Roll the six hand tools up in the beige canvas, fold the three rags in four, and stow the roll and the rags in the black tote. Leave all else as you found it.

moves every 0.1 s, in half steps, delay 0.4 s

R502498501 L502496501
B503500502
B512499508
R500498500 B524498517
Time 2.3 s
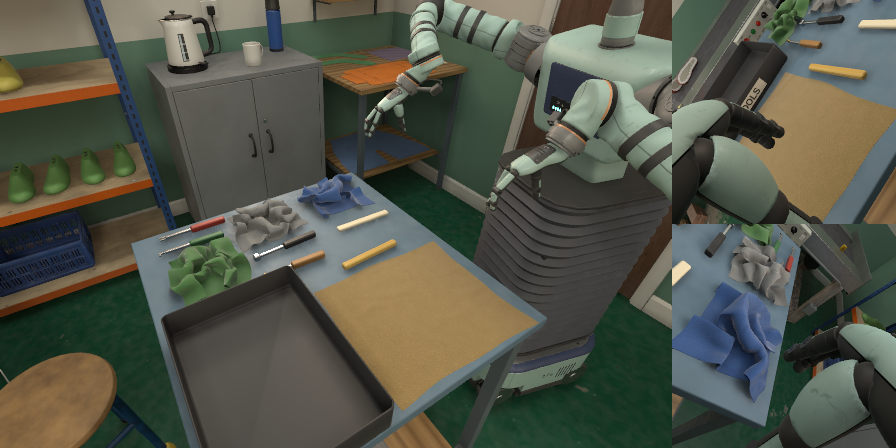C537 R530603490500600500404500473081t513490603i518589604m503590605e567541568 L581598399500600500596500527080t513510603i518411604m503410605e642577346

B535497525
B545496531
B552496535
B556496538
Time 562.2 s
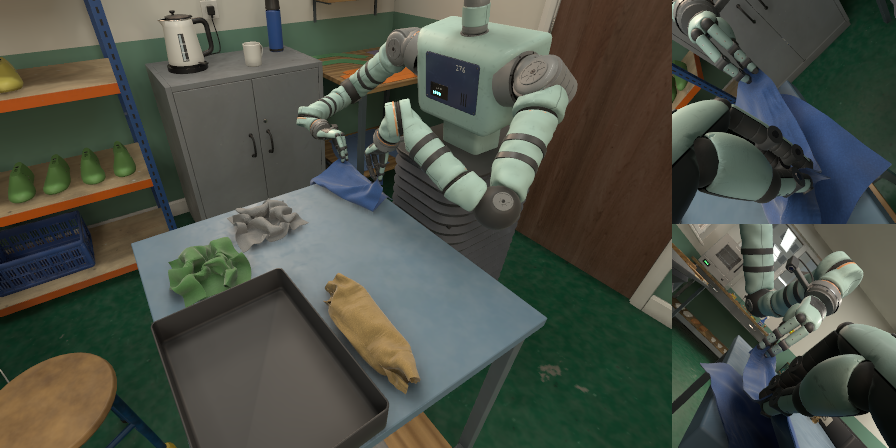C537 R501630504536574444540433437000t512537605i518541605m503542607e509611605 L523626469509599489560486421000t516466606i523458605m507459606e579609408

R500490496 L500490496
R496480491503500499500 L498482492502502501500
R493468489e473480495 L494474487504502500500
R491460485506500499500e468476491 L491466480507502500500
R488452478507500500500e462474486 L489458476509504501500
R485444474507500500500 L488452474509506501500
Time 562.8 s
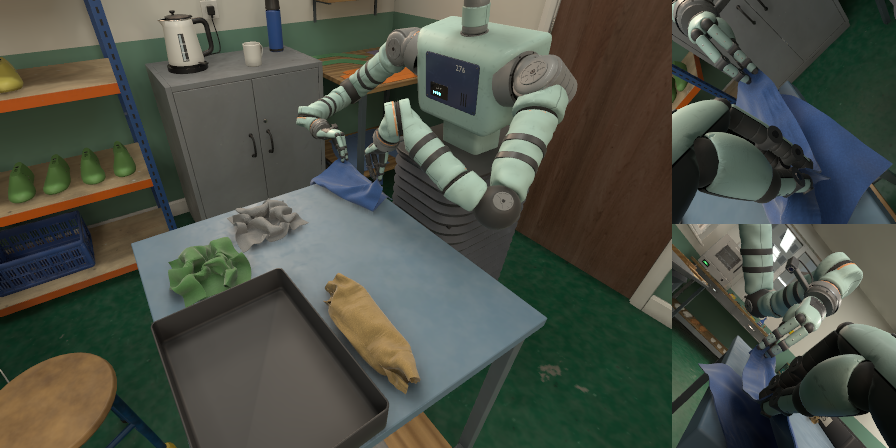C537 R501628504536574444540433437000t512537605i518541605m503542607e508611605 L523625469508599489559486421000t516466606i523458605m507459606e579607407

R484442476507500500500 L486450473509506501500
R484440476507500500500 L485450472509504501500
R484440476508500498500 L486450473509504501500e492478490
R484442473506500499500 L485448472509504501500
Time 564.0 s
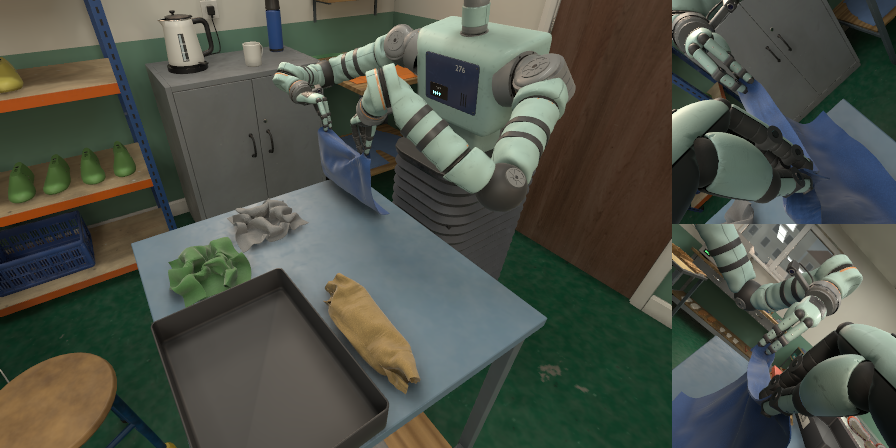C537 R489597489537581455539442428000t512537605i518541605m503542607e485592591 L511597453508600504553500415000t515466606i523458605m507459606e573590399

R470450472502502501500 L472452473
R471452475503502502500 L472452473
R476456478 L475458475
R481464481 L481466481
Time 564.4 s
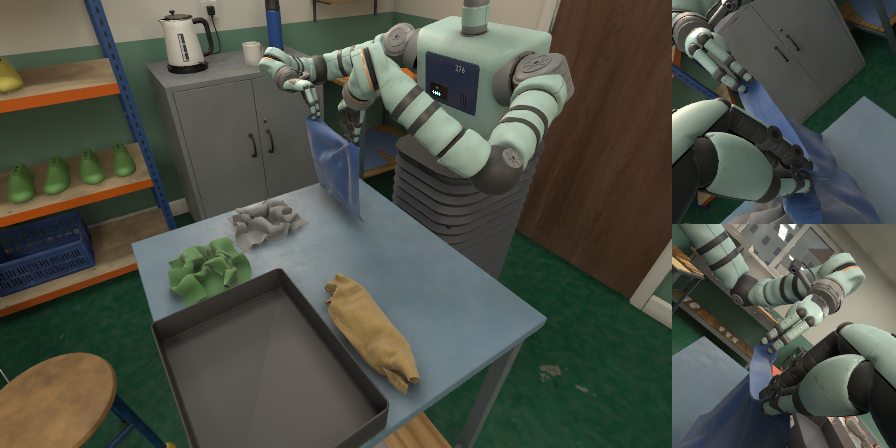C537 R481587483536582456540444428000t512537605i518541605m503542607e479586582 L504587447508600504553500415000t515466606i523458605m507459606e568581399

R487474487 L487474487
R493482493501500503500 L493482493
R498488496 L498488496
hold
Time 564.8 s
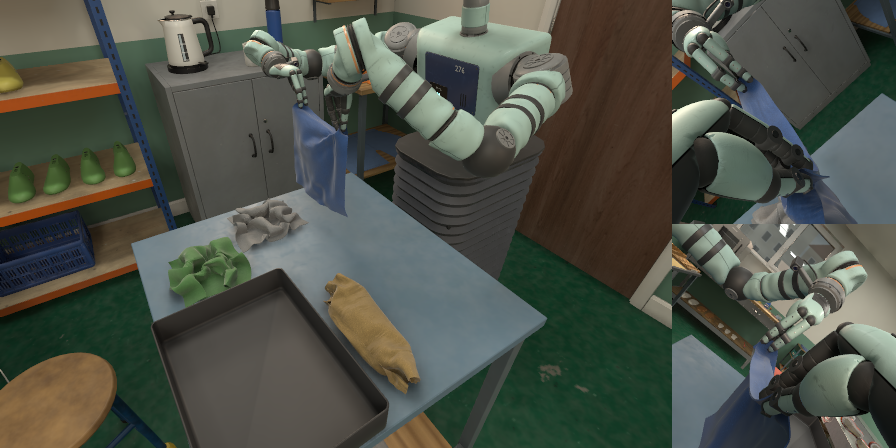C537 R474577477536583457540445427000t512537605i518541605m503542607e475579574 L497577441508600504553500415000t515466606i523458605m507459606e563572400

R502498501
hold
hold
hold
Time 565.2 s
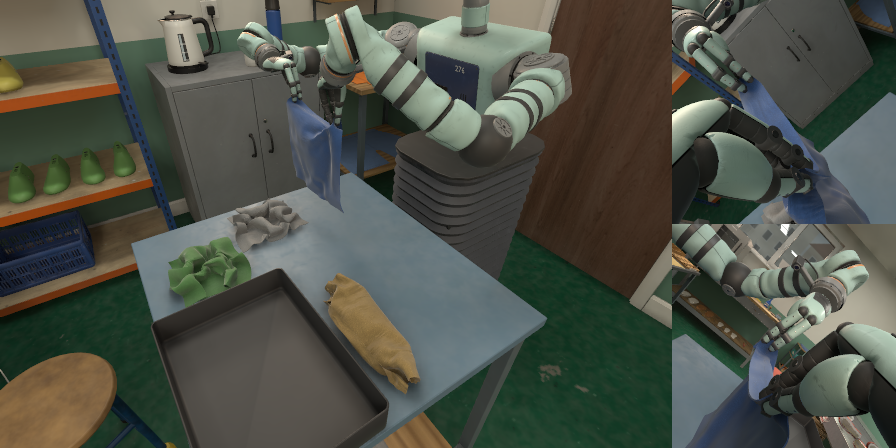C537 R472573475535584458541446426000t512537605i518541605m503542607e474576570 L495573438507600504553500415000t515466606i523458605m507459606e561568401

hold
hold
hold
hold
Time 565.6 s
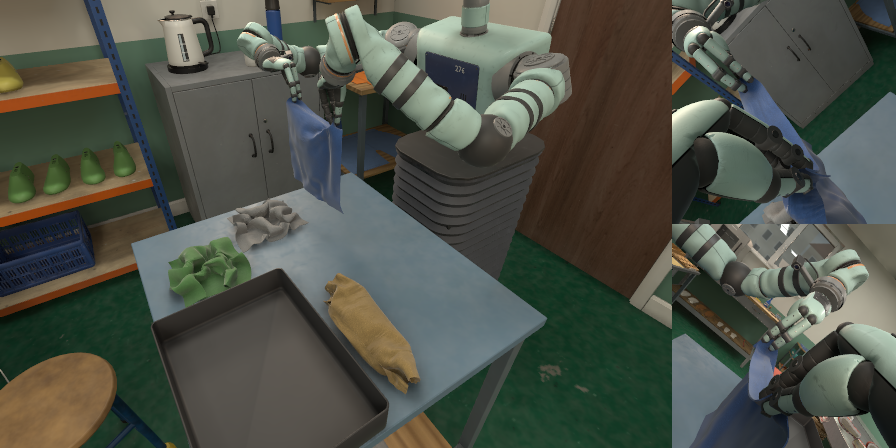C537 R472573475535584458540446426000t512537605i518541605m503542607e474576570 L495573438507600504553500415000t515466606i523458605m507459606e561568401

hold
hold
hold
hold
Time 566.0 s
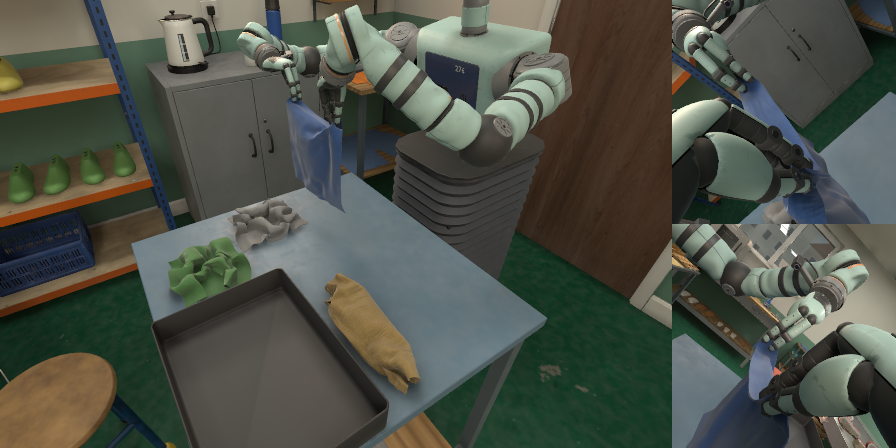C537 R472573475535584458540446426000t512537605i518541605m503542607e474577570 L495573438507600504553500415000t515466606i523458605m507459606e561568401

hold
hold
hold
hold
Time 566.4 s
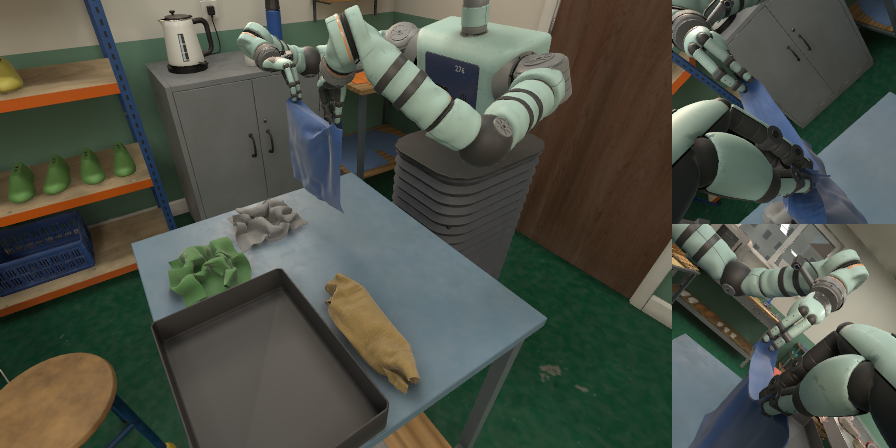C537 R472573475535584458540446426000t512537605i518541605m503542607e474577570 L495573438507600504553500415000t515466606i523458605m507459606e561568401

hold
hold
hold
hold
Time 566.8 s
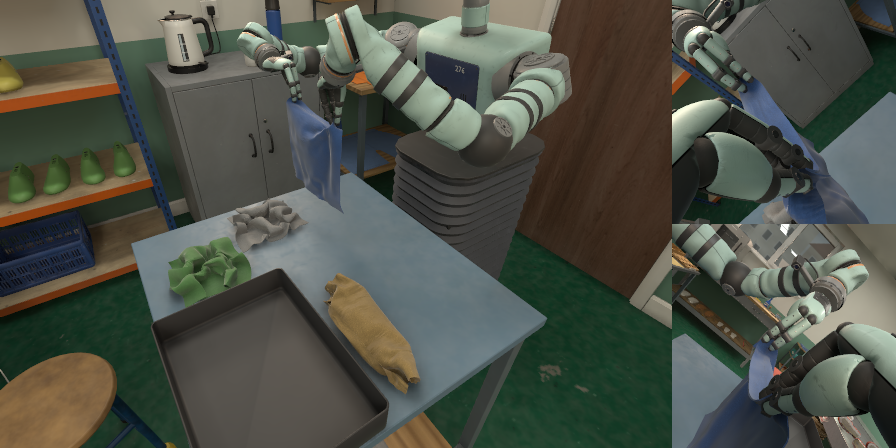C537 R472573475535584458540446426000t512537605i518541605m503542607e474577570 L495573438507600504553500415000t515466606i523458605m507459606e561568401

hold
hold
hold
hold
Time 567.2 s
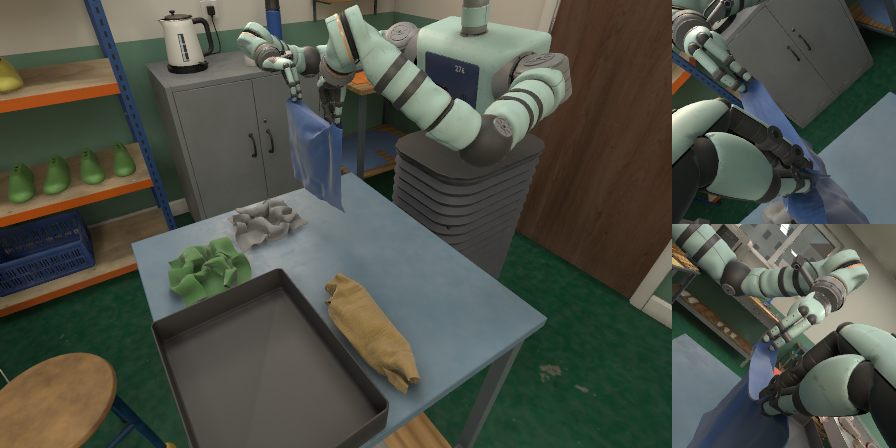C537 R472573475535584458540446426000t512537605i518541605m503542607e474577570 L495573438507600504553500415000t515466606i523458605m507459606e561568401

R499504497 L499506497
R496514495 L497516493
R492526490499500502500 L492526490
R489534488 L489534488499500502500
R485540486498500503500 L486540484498500503500
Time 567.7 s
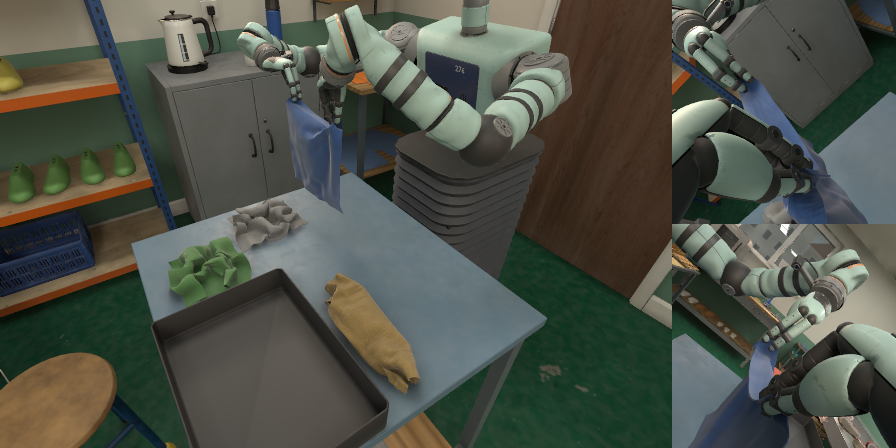C537 R472573475535584458540446426000t512537605i518541605m503542607e474577570 L495573438507600504553500415000t515466606i523458605m507459606e561568401

R486544484 L487542483498500503500
R494542491500500504500e505518489 L495540490498500503500
R504538498e506516501 L504540498497500505500
R518534509498502503500 L520534510497500505500e515544502
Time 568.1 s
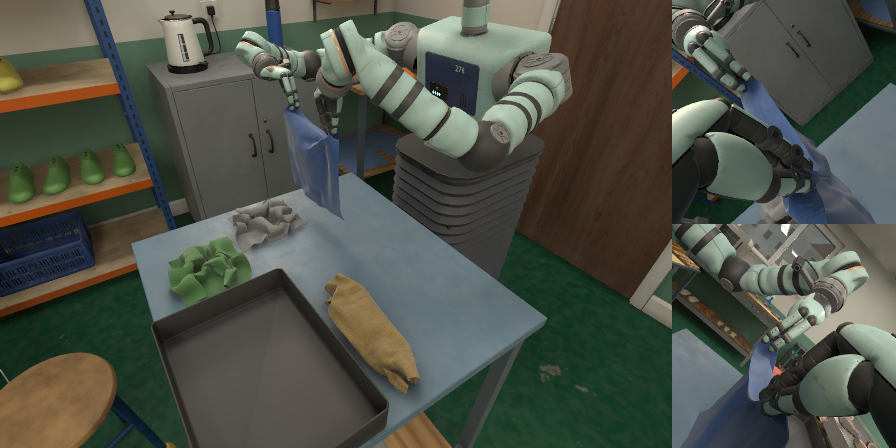C537 R469579473534584457541446427000t512537605i518541605m503542607e474580568 L493579436507600504553500415000t515466606i523458605m507459606e561572402

R532532520497502505500 L533530519498500503500
R539528524497500505500 L538530522498500503500
R539530524498500503500 L540530523497500505500
R537530523498500503500 L538530522
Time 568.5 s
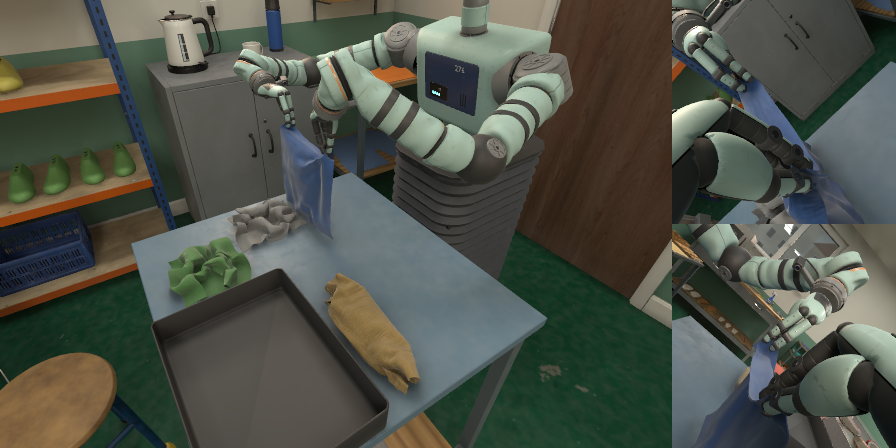C537 R467589471533584456542446427000t512537605i518541605m503542607e475584567 L491589434504600502553500415000t515466606i523458605m507459606e563579403

R537532521 L537532521
R537534521 L536534522500500500500
R536534522 L536534522
R536532522 L537534521
